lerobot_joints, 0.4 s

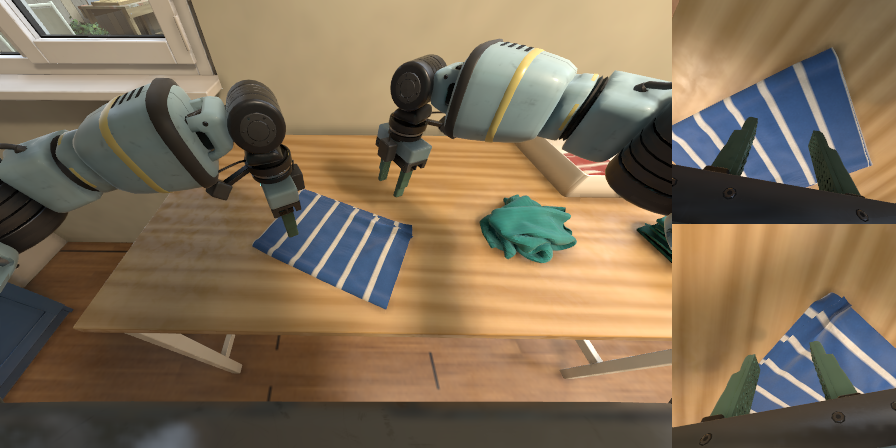R joints 131 20 -102 69 104 -84 -69, 620 -128 908, -1 3 -100, -90 -43 -1, 53. L joints 119 29 -82 101 89 -95 7, 508 99 906, 2 -3 -100, 91 42 1, 55. Torso joints 353. Base. Head 0 50. Camera 209 0 1249, 64 0 -77, 0 -100 0
{"right_j1.pos": 131.1, "right_j2.pos": 20.5, "right_j3.pos": -102.3, "right_j4.pos": 69.3, "right_j5.pos": 103.7, "right_j6.pos": -84.2, "right_j7.pos": -68.6, "right_grip.pos": 49, "left_j1.pos": 118.7, "left_j2.pos": 28.6, "left_j3.pos": -82.1, "left_j4.pos": 100.7, "left_j5.pos": 88.6, "left_j6.pos": -95.0, "left_j7.pos": 6.5, "left_grip.pos": 50, "t1.pos": 353.0, "forward.pos": 0.0, "left.pos": 0.0, "turn_left.pos": 0.0, "pan.pos": 0.0, "tilt.pos": 50.1}

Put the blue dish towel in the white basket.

{"right_j1.pos": 130.5, "right_j2.pos": 14.7, "right_j3.pos": -100.9, "right_j4.pos": 63.5, "right_j5.pos": 103.8, "right_j6.pos": -85.8, "right_j7.pos": -82.8, "right_grip.pos": 49, "left_j1.pos": 119.4, "left_j2.pos": 27.1, "left_j3.pos": -82.0, "left_j4.pos": 105.1, "left_j5.pos": 89.3, "left_j6.pos": -95.4, "left_j7.pos": 27.7, "left_grip.pos": 50, "t1.pos": 351.6, "forward.pos": 0.0, "left.pos": -0.1, "turn_left.pos": 0.0, "pan.pos": 0.0, "tilt.pos": 50.0}
